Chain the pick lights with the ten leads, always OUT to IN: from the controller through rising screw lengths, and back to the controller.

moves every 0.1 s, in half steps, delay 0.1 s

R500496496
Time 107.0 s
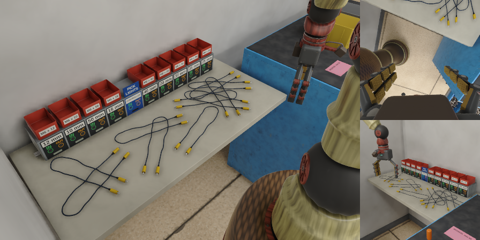C542 R600647442500600500542500591132e580506368

B502497499
B506488495
R502498500 B511476489
B517464483
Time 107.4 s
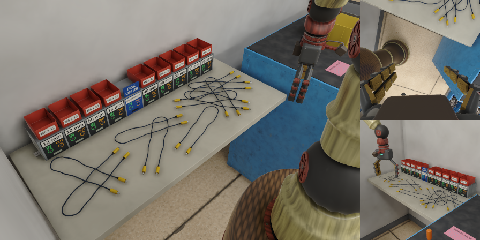C542 R601646444500600500543500590132e580506370

B521454479
B525446476
B527442474
B528440473
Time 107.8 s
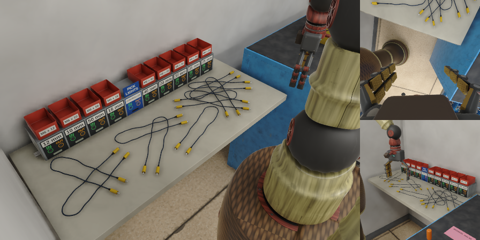C542 R609647465500600500548500588132e584506390

B527440474
B526444475
B523450478
B519459481
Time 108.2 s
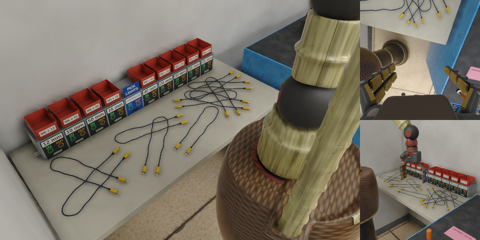C542 R620647489500600499555501584132e590506415

B514470487
B508483492
hold
hold
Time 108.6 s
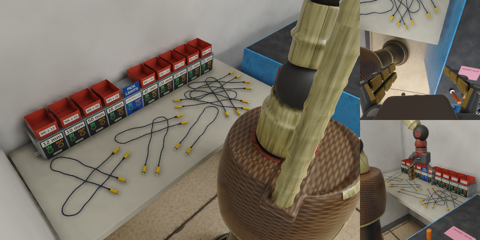C542 R626647499500600499557501582132e593505428

hold
hold
hold
hold
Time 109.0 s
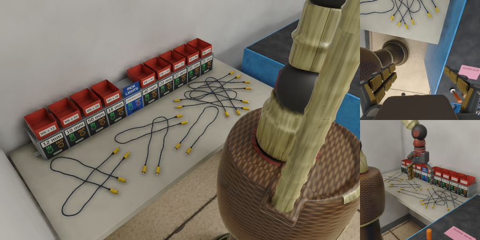C542 R626647498500600500557500582132e594506429

hold
hold
hold
hold
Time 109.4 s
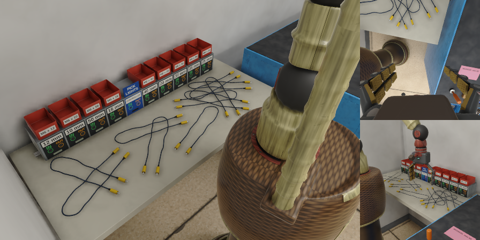C542 R626647498500600499557501582132e594506429

R482504495500512500460
R458514494500524500460
R425526488500542500460
R399534484502558500500
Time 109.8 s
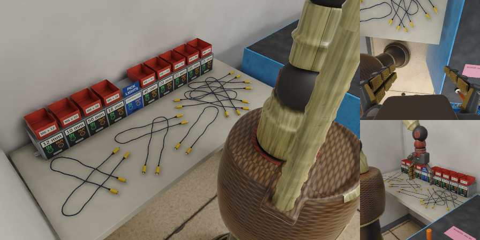C542 R621649498500600499567500575132e592506429

R379542479500568502500
R373542481500572502500
R371544481500574502460
R371546481502574504460
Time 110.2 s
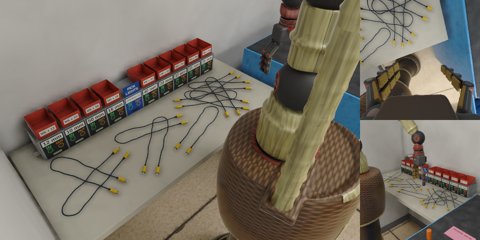C542 R596658495501600499594499534114e583507431

R371546479502574504460
R371546479500576504460
R368546478500576504460
R369546480500576504460
